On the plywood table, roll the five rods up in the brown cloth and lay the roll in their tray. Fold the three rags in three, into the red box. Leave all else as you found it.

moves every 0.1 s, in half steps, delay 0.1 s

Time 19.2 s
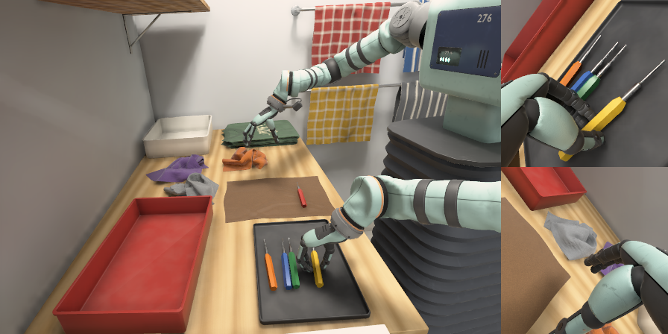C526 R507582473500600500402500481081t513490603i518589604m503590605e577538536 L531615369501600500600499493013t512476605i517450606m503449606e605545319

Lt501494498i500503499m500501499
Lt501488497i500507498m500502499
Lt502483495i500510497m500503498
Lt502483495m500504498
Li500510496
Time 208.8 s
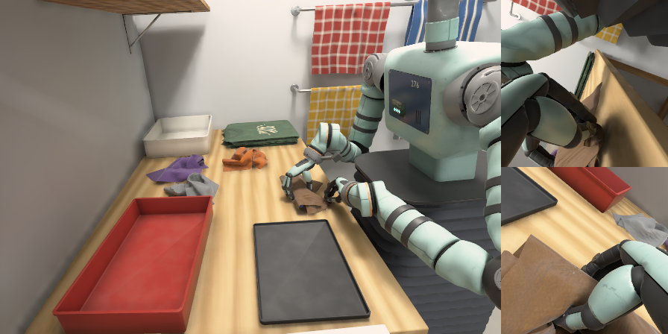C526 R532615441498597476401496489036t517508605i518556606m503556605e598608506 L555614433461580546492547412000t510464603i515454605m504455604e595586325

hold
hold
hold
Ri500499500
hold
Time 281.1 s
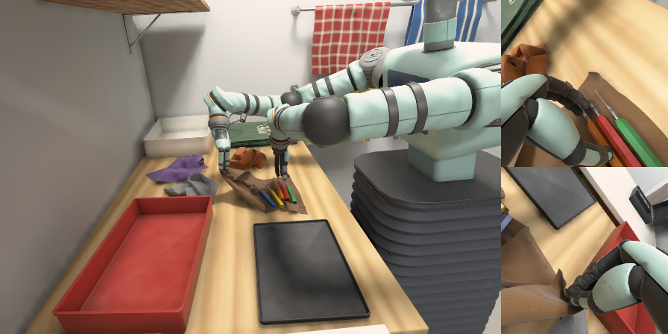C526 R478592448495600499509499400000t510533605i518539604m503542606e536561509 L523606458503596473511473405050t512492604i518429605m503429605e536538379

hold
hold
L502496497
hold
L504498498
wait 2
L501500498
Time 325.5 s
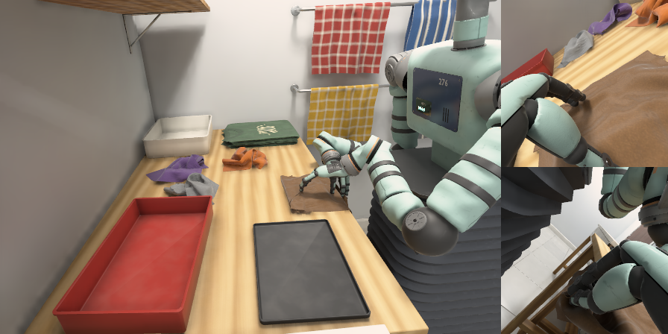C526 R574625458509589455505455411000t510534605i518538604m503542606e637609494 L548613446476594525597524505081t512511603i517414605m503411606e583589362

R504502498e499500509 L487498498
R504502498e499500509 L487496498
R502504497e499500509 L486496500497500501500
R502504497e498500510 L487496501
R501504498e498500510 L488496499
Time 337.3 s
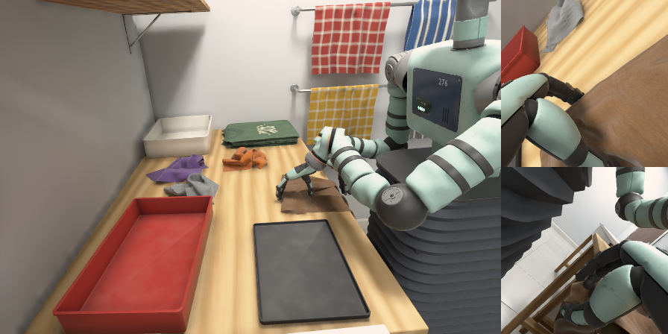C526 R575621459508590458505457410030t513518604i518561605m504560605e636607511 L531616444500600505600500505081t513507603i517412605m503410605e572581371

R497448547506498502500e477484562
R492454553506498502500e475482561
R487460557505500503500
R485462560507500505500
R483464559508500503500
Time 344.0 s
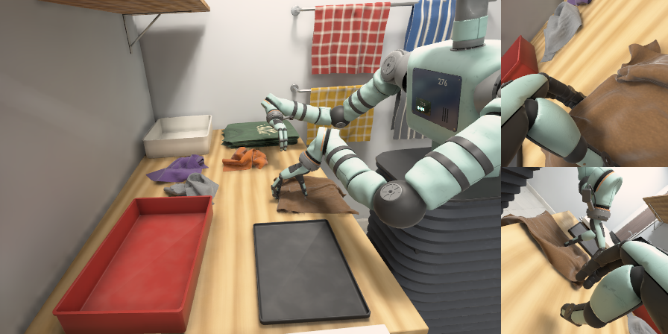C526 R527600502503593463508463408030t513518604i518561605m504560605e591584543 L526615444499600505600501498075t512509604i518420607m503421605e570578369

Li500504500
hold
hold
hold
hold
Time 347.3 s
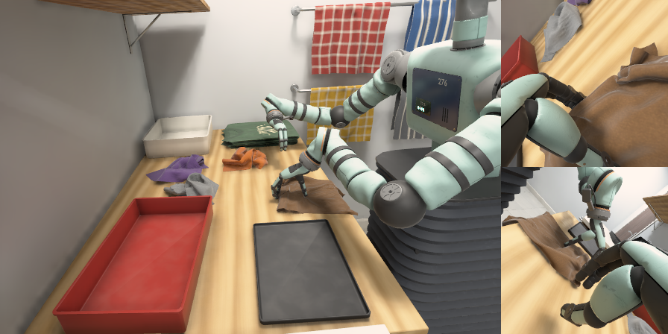C526 R527600502503593463508463408030t513518604i518561605m504560605e591584543 L526615444499600505600501498075t512509604i518420607m503421605e570578369

hold
hold
hold
hold
hold
hold
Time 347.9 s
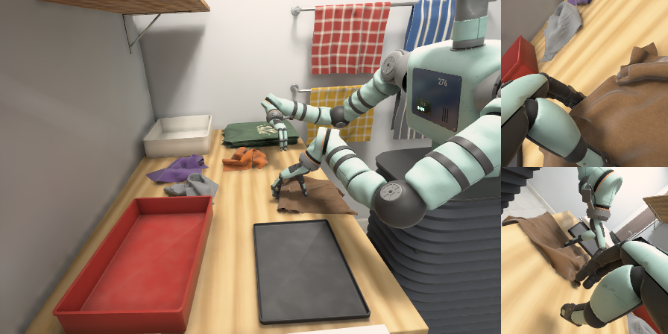C526 R527600502503593463508463408030t513518604i518561605m504560605e591584543 L526615444499600505600501498075t512509604i518420607m503421605e570578369

hold
hold
hold
Li499504500
hold
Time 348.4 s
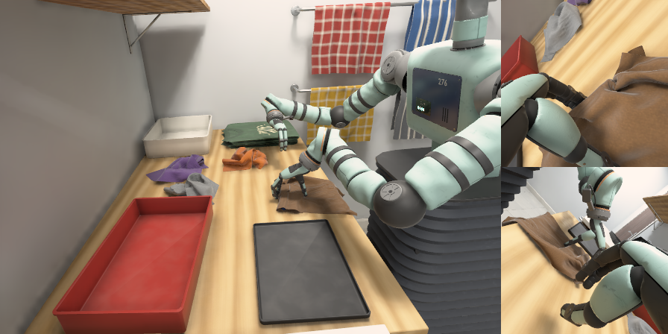C526 R527600502503593463508463408030t513518604i518561605m504560605e591584543 L526615444499600505600501498075t512509604i518420607m503421605e570578369

hold
Li500504500
Li500504500
hold
hold
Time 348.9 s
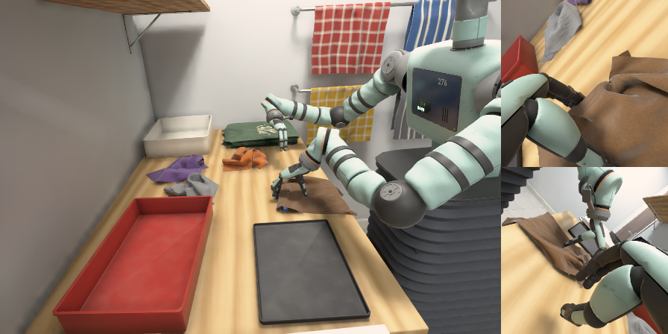C526 R527600502503593463508463408030t513518604i518561605m504560605e591584543 L526615444499600505600501498075t512509604i517420607m503421605e570578369

Li500503500
hold
Lt500490502i500500499
Lt500495501i500498499
Li500498499m500501500
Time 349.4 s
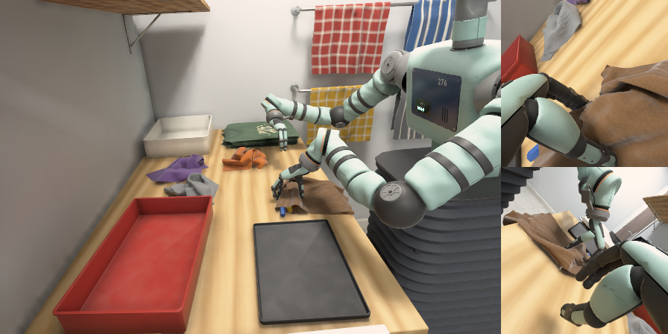C526 R527600502503593463508463408030t513518604i518561605m504560605e591584543 L526616444499600505600501498059t513497606i517427608m503424605e570578369

Li500498499
Li500498499
Li500498499
Li500498499
Li500498499
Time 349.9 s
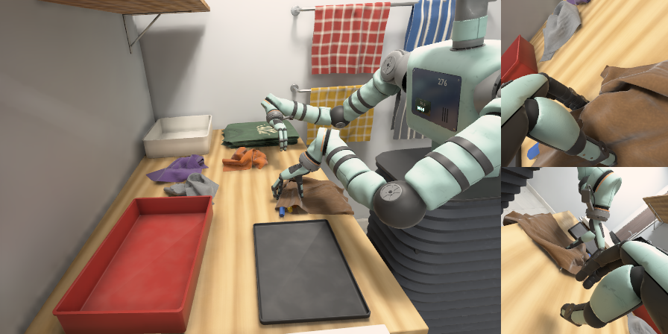C526 R527600502503593463508463408030t513518604i518561605m504560605e591584543 L527616444499600505600501498058t513496607i517427608m503424605e570578369

Li500498499
Li500498499
Li501497499
Li501497499
Li500497499
Li500498499
Li500498499
Li500498499
Li500497499
Li500497499
Li500497499
Li500498499
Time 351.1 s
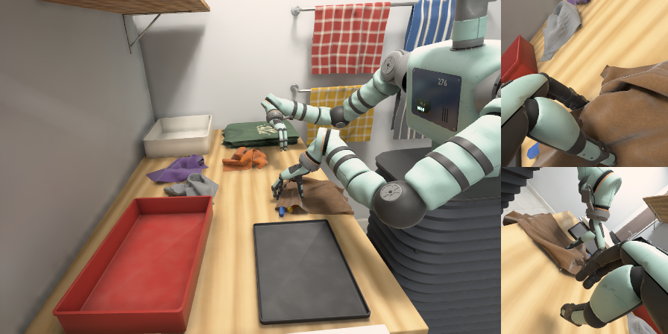C526 R527600502503593463508463408030t513518604i518561605m504560605e591584543 L527616444499600505600501498058t513496607i517427608m503424605e570578369

Li500498499
Li500498499
Li500497499
Li500497499
Li500497499
Li500498499
Li500498499
Li500498499
Li500497499
Li500497499
Li501497499
Li501498499
Li500498499
Li500497499
Li500497499
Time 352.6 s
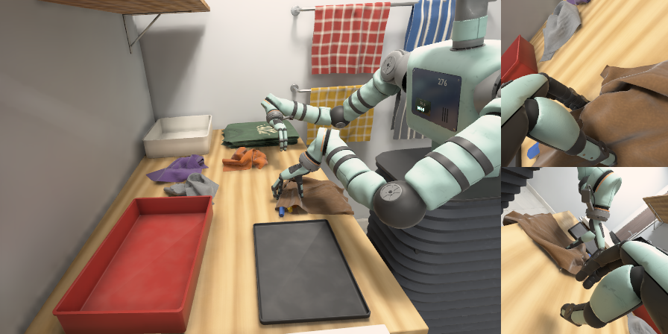C526 R527600502503593463508463408030t513518604i518561605m504560605e591584543 L527616444499600505600501498058t513496607i517428608m503424605e570578369

Li500497499
Li500497499
Li500498499
Li500498499
Li500498499
Li500497499
Li500497499
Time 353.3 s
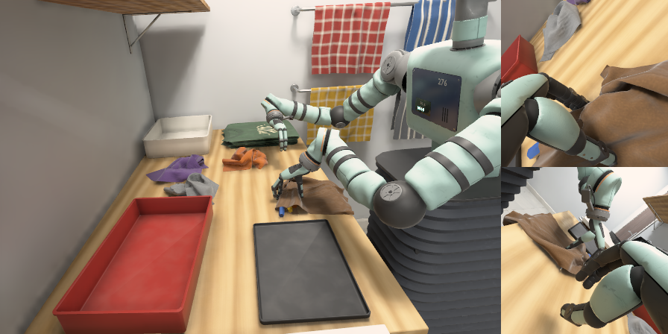C526 R527600502503593463508463408030t513518604i518561605m504560605e591584543 L527616444499600505600501498058t513496607i517428608m503424605e570578369

Li500497499
Li500497499
Li500497499
Li500497499
Li500497499
Li500497499
Li500497499
Li500497499
Li501497499
Li501497499
Li500497499
Li500497499
Li500497499
Li500497499
R501498496501502498500t500497500i500504500m500504500 Li500497499
R499498487502508497500t500493500i500507500m500508500 Li500497499
R497498476503514492500 Li500497499
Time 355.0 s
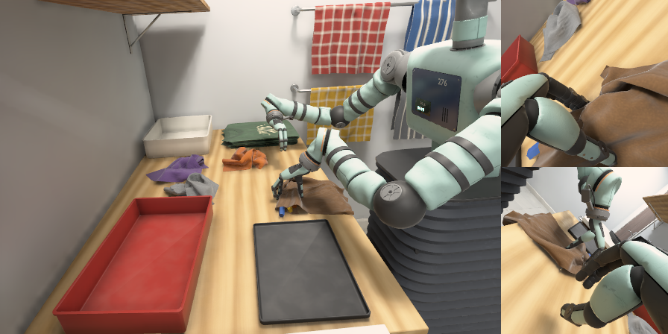C526 R527600502503593463507463407032t513517604i518561605m504561605e591584543 L527616444499600505600501498058t513496607i517427608m503424605e570578369

R492500465505522486500i500504500e498516479 Li500497499
R490500459507526486500e495518475 Li500498499
R490500454507528486500 Li500498499
R490500454507530483500 Li500497499
R489500456507530483500 Li500497499
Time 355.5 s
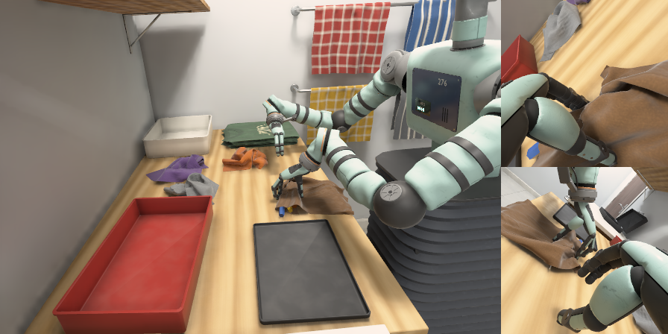C526 R524601493507594467484469406045t513511604i518568605m504568605e591588538 L527616444499600505600501498058t513496607i517428608m503424605e570578369

R489500456507528486500 Li500497499
R492500455507528486500 Li500497499
R492502455506528485500 Li500497499
R489502456506528485500e488508475 Li500497499
R489502456507528486500e487508474 Li500497499
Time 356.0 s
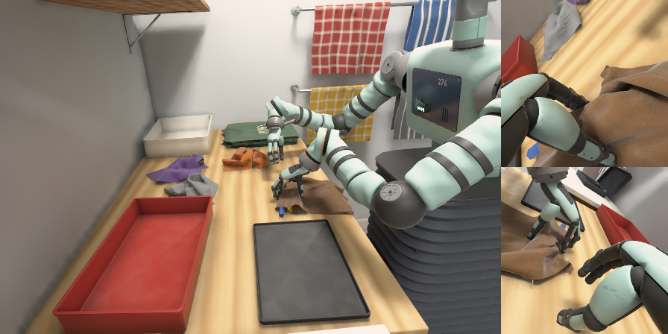C526 R521603481514595471454480413045t513511604i518568605m504568605e589590534 L527616444499600505600501498058t513496607i517427608m503424605e570578369

R490500454509528484500e484504477 Li501498499
R491500457509528484500 Li501498499
R491502457507528486500 Li500497499
R491504457506528487500 Li500497499
R495514458504522491500 Li500497499
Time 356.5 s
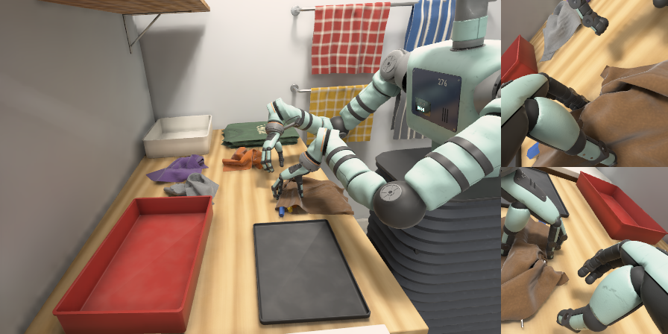C526 R518604469522594473430496428045t513511604i518568605m504568605e585591527 L527616444499600505600501498058t513496607i517428608m503424605e570578369

R498524460501516496500 Li500497499
R500534468500512500500 Li500497499
R502538477502508501500 Li500497499
R504532488e513516477 Li500497499
R502522497 Li500498499
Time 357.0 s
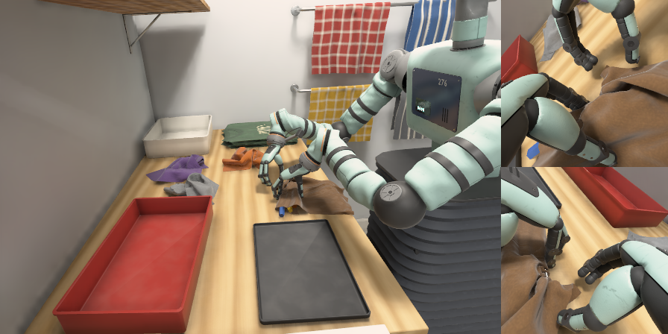C526 R517612460522593472420501440045t513511604i518568605m504568605e586595521 L527616444499600505600501498058t513496607i517427608m503424605e570579369

R501510498499500502500 Li500498499
Li500497499
Li500497499
Li500497499
Rm499501501 Li500498499
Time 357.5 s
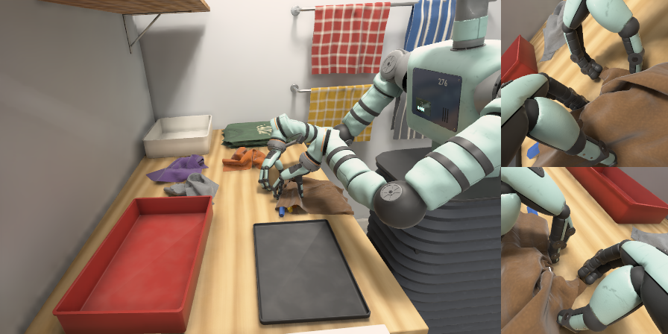C526 R517615459521593471420500440045t513511604i518568605m504568605e588596519 L527616444499600505600501498058t513496607i517427608m503424605e570578369

Rt500505500i500496500m499497501 Li500498499
Rt500506500i500495500m500496500 Li500497499
Ri500495500m500495500 Li500497499
Rt500504500i500495500m500495500 Li500497499
Rt500504500i500495500m500495500 Li500497499
Rt500504500i500495500 Li500497499
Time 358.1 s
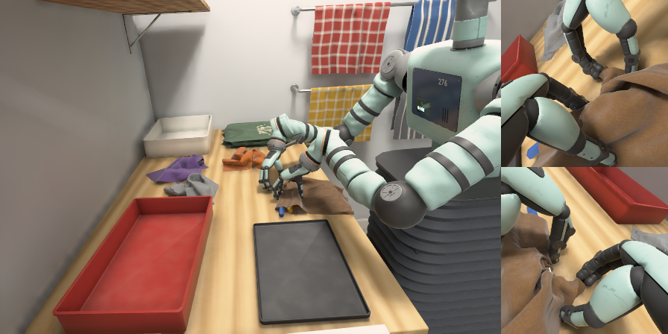C526 R517615459521593471420499440035t513516604i518562605m504564605e588596519 L527616444499600505600501498058t513496607i517427608m503424605e570578369

Rt500504500i500495500m500495500 Li501498499
Rt500504500i500495500 Li501498499
Rt500504500i500495500m499496500 Li500498499
Rt500504500i500495500m499496500 Li500497499
Rt500504500i500495500m500496500 Li500497499
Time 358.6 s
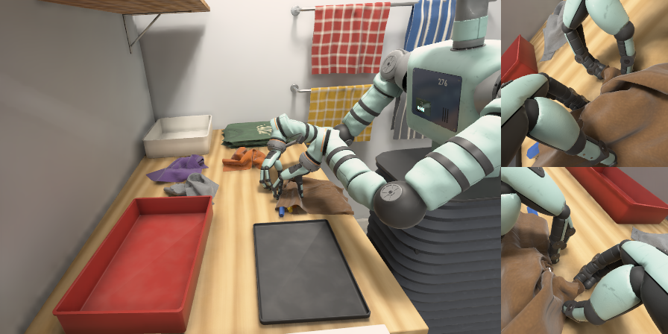C526 R517615459521593471420499440023t513522605i518554605m504559605e588596519 L527616444499600505600501498058t513496607i517428608m503424605e570578369

Rt500504500i500495500m500496501 Li500497499
Rt500505500i500494500m500496501 Li500497499
Rt500505500i500494500m500496501 Li500497499
Rt500505500i500494500m500495500 Li500497499
Rt500505500i500494499m500494500 Li500498499
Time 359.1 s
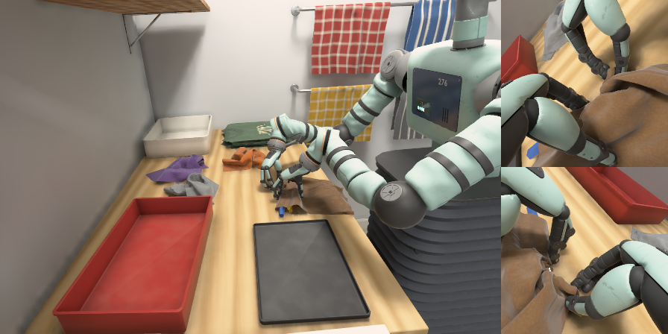C526 R517615459521593471420499440010t513528605i518547606m504555606e588596519 L527616444499600505600501498058t513496607i517427608m503424605e570578369

Rt500505500i500493498m500494500 Li500498499
Rt500506500m500495500 Li500498499
Rt500507499m500495500 Li500497499
Rt501509499m500495500 Li500497499
Rt501505499i499499500m500495500 Li500497499
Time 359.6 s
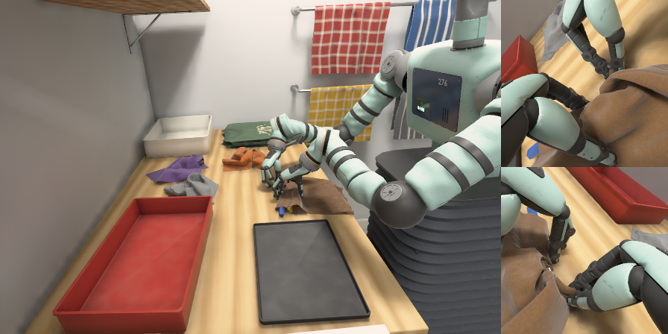C526 R517615459521593471420500440001t512532606i519543606m504547605e588596519 L527616444499600505600501498058t513496607i517427608m503424605e570578369

Rt501504499m500495500 Li500498499
Rm500495500 Li500498499
Rm500495500 Li500498499
Rt502514496i499491497m500498499 Li500497499
Rt503526489i498483492m500495496 Li500497499
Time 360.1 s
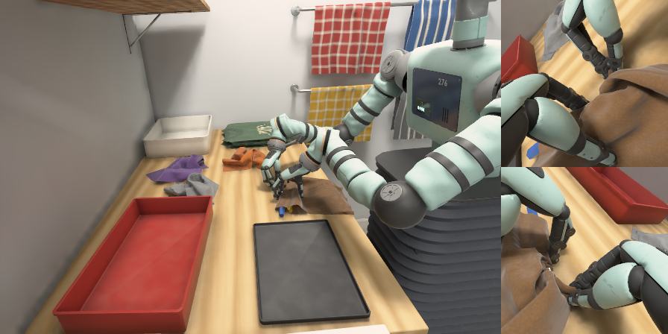C526 R517615459521593471420500440000t512532606i518544606m504540606e587596519 L527616444499600505600501498058t513496607i517427608m503424605e570578369

Rt505537482i497476488m501491494 Li500497499
Rt505536481i497476487 Li500498499
Li500498499
Li500498499
Rt504531485i497479489m502495497 Li500498499
Rt503523491i498484493m501497499 Li500497499
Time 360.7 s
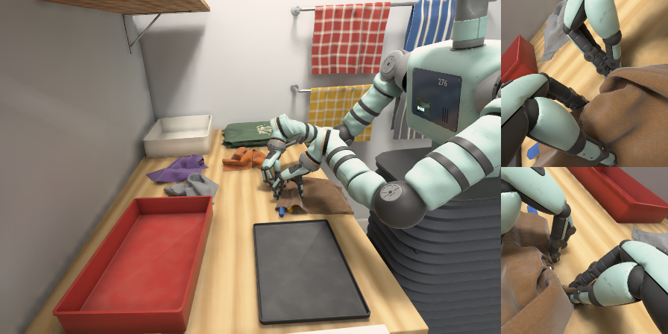C526 R517615459521593471420500440000t512535605i518544606m502538604e588596519 L527616444499600505600501498058t513496607i517427608m503424605e570578369

Rm501497498 Li500497499
Li500498499
Rt503525490i498481492m501495498 Li500498499
Rt503526489m500495497 Li500498499
Rt503528488i498480491m500494497 Li500497499
Rt504531485i497478489m500493496 Li500497499
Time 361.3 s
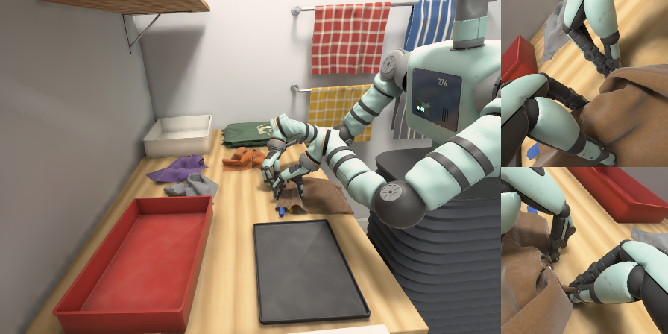C526 R517615459521593471420500440000t512535606i518544606m504539604e588596519 L527616444499600505600501498058t513496607i517427608m503424605e570578369

Rt505534483i496476488m501492496 Li500497499
Rt505537480i496474486m501491494 Li500498499
Li500498499
R503498499 Li501498499
R504498505 Li501498499
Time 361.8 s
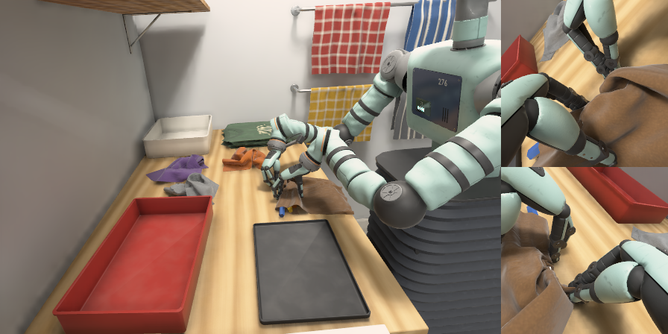C526 R517615459521593471420500440000t512536606i519544606m503539604e588596519 L527616444499600505600501498058t513496607i517427608m503424605e570578369

R503498509 Li500498499
R503496509 Li500497499
R503496509 Li500498499
R503496509 Li500498499
R503496509t505534483i496476488m501492496 Li500498499
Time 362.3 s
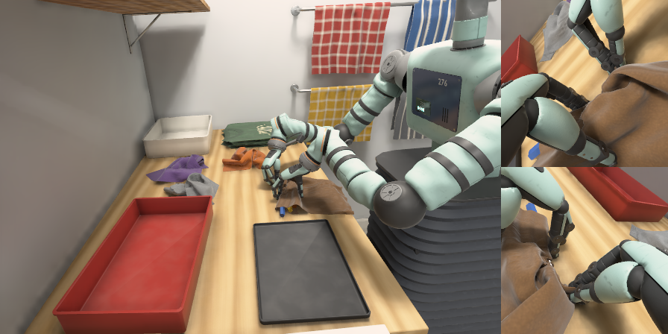C526 R518615461521593471420500440000t512536605i519544606m503539604e588596520 L527616444499600505600501498058t513496607i517427608m503424605e570578369

R502496511t505536481i496475486m502491495 Li500498499
R502496511 Li500498499
R503496509 Li500498499
R505496511i496474486 Li500498499
R504496512 Li499499499
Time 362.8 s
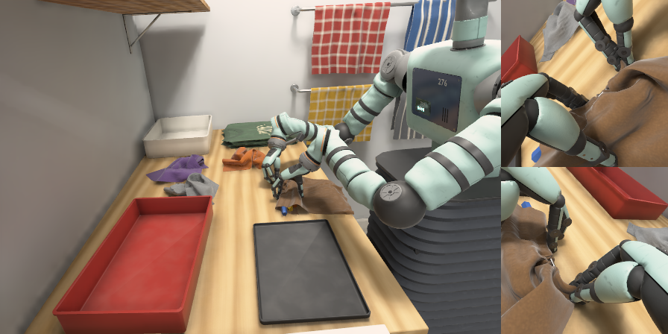C526 R518615464521593471420500440000t512536605i518545606m502539605e589596522 L527616444499600505600501498060t513497606i518426608m503423605e570578369

R502496511 Li499499499
R502496511 Li499499499
R502496511 Li499499499
R504496512 Li499499499
R504496512m502492495 Li499500499
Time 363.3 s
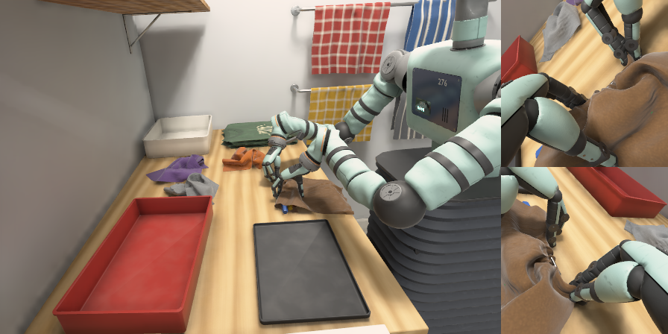C526 R518615467521593471420500440000t512537605i519545606m502538604e590596524 L527616444499600505600501498061t513498606i518425608m503423605e570578369

R502496511 Li499500499
R502494511 L502500497500500500500i499500499
R504494512 Li499501499
R502496511 Li499501499
Li499501499
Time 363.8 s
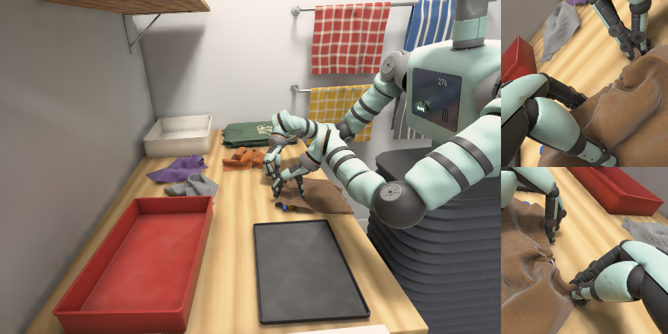C526 R519615470521593471420500440000t512539605i519546607m504535603e591595526 L527616444499600506600501497063t513499606i519424608m503424605e570578369

R502496501 Li499501499
Li499501499
R502496501 Li499501499
Li499501499
Li499501499
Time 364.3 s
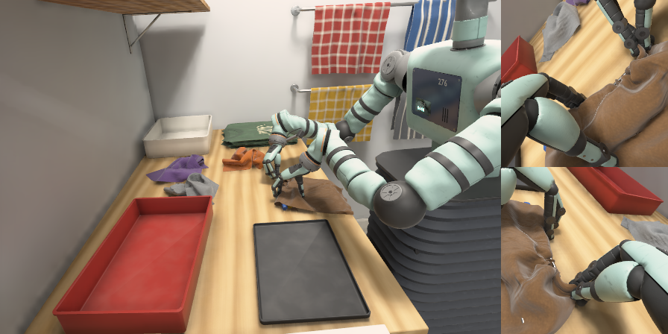C526 R519615471521593471420500440000t512539605i519546607m504535603e591595526 L527616444499600505600501498063t513499606i518424608m503424605e570578369

Li499501499
Li499501499
Li499501499
Li500501499
Li500501499
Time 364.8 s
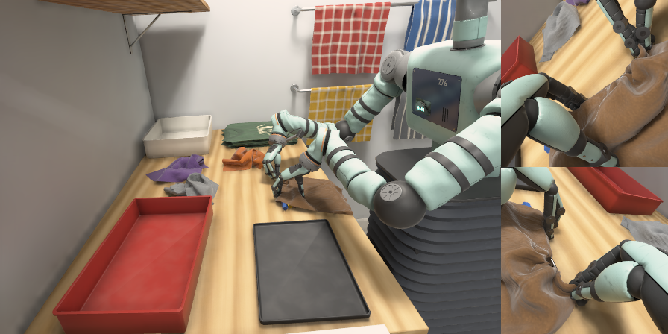C526 R519615471521593471420500440000t512539605i519546607m504535603e591595526 L527616444499600505600501498063t513500606i518424608m503424605e570578369

Li500501499
Li499501499
Li499500499
Li499500499
Li499500499
